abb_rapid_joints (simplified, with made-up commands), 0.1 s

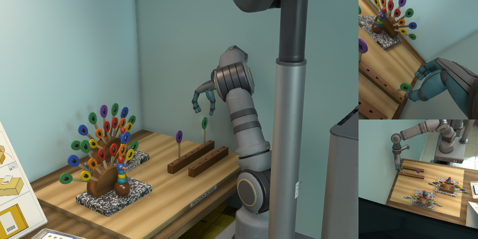R joints 21 28 -42 78 54 66 -72, 448 -332 170, 0 0 -100, 100 0 0, 39, tips 13 14 105, 18 65 106, 3 65 105. Torso joints 473. Base. Camera -407 950 717, 56 -75 -35, -81 -59 -2
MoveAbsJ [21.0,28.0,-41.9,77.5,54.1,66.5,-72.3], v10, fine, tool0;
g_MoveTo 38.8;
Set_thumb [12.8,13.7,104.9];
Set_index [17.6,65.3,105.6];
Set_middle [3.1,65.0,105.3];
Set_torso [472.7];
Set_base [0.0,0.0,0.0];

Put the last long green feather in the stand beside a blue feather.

MoveAbsJ [19.6,29.1,-43.3,80.5,56.6,64.7,-75.2], v150, fine, tool0;
g_MoveTo 21.5;
Set_thumb [12.8,21.4,104.4];
Set_index [17.6,57.6,105.1];
Set_middle [3.1,58.3,104.9];
Set_base [0.0,-0.2,0.0];
